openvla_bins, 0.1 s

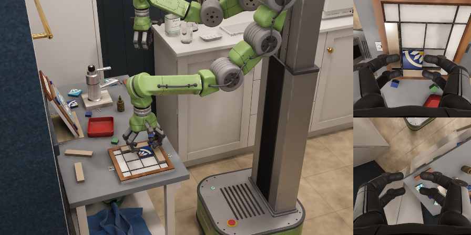R -144 -310 2100, 1 84 54, -20 53 -82, 30, tips 18 -23 130, 18 23 131, -18 23 131, -18 -23 131. L -114 108 1704, 1 84 54, -94 20 -28, 44, tips 18 29 131, 18 -31 131, -18 -31 131, -18 29 131. Base. Camera 1049, -1 -84 -54

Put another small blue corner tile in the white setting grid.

128 128 128 128 128 128 60 128 128 128 128 128 128 128 128 128 128 128 128 130 117 137 128 134 132 77 128 126 128 128 129 128 128 130 128 128 127 128 128 128 128
